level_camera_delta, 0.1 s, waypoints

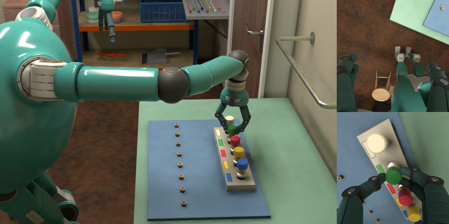R 208 783 1301, -1 100 0, 94 1 -34, 23, tips 0 -20 145, 12 20 146, -12 20 146. L -224 567 1618, 0 100 0, 33 0 -94, 126, tips 0 75 145, 12 -74 147, -12 -74 147. Base. Camera 880, 0 49 87, 100 0 0

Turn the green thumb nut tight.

R502500500500531499486t500515494i500488496m500488496 L500500500 B500500500
